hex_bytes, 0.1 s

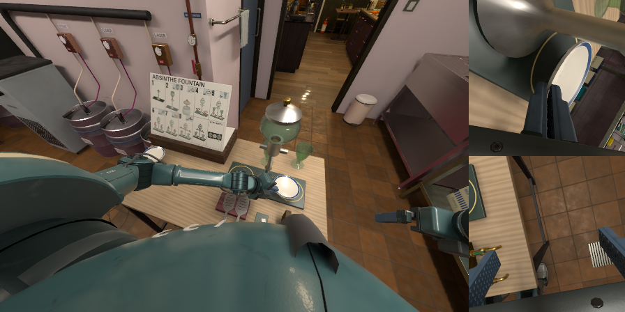R 423 398 121, 11 94 33, 94 1 -34, 110. L 167 579 324, 73 64 23, 61 -77 19, 3. Base. Head 20 49. Camera 642, 0 75 66, 100 0 0

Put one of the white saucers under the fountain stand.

8008008008008008000008018087FD7FD80B7E9FED800800800800800
